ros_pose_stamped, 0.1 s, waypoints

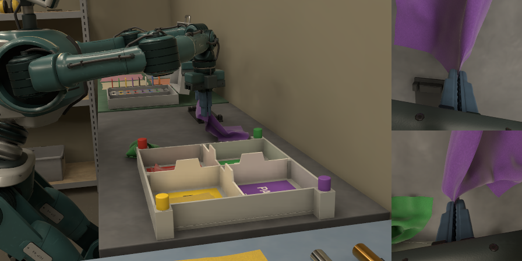R 504 -48 102, 1 2 -100, 95 31 1, 2. L 522 152 114, 0 0 -100, -99 10 0, 2. Base. Camera 232 -1376 401, 17 95 -25, 98 -19 -4
right_pose: {position: {x: 0.5036, y: -0.0478, z: 0.1020}, orientation: {x: -0.589, y: -0.808, z: -0.008, w: 0.002}}
right_gripper: {position: 0.0021}
left_pose: {position: {x: 0.5222, y: 0.1519, z: 0.1136}, orientation: {x: 0.671, y: -0.742, z: -0.001, w: 0.001}}
left_gripper: {position: 0.0021}
base: {forward: 0.0000, left: 0.0000, turn_left: 0.000}

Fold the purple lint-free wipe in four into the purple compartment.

right_pose: {position: {x: 0.5140, y: -0.0330, z: 0.1535}, orientation: {x: -0.614, y: -0.790, z: -0.006, w: 0.002}}
right_gripper: {position: 0.0033}
left_pose: {position: {x: 0.5252, y: 0.1748, z: 0.1620}, orientation: {x: 0.657, y: -0.754, z: -0.004, w: 0.002}}
left_gripper: {position: 0.0030}
base: {forward: 0.0002, left: -0.0004, turn_left: 0.000}
